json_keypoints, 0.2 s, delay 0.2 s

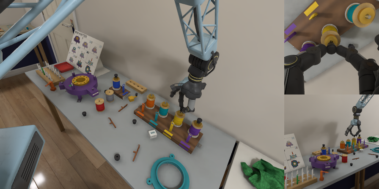R 339 -680 159, 6 -1 -100, 100 -7 6, 17, tips 0 -22 175, 30 95 176, 0 19 177, -30 94 176. Base. Camera -113 -321 645, 75 -22 -63, -22 -97 8
{"arm": {"points": [331.4, -678.6, 279.1, 320.1, -678.5, 158.1, 357.1, -681.1, 160.4], "thumb": [0.0, -21.8, 175.3], "index": [30.3, 94.7, 175.7], "middle": [0.0, 18.7, 177.4], "ring": [-30.3, 94.2, 175.9]}, "base": [0.0, 0.0, 0.000]}

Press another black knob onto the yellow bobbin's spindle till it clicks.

{"arm": {"points": [331.6, -678.5, 270.5, 327.7, -679.1, 150.1, 350.1, -680.6, 151.4], "thumb": [0.0, -15.6, 173.2], "index": [30.3, 94.8, 175.6], "middle": [0.0, 8.6, 173.5], "ring": [-30.3, 95.1, 175.7]}, "base": [-0.1, 0.0, 0.000]}
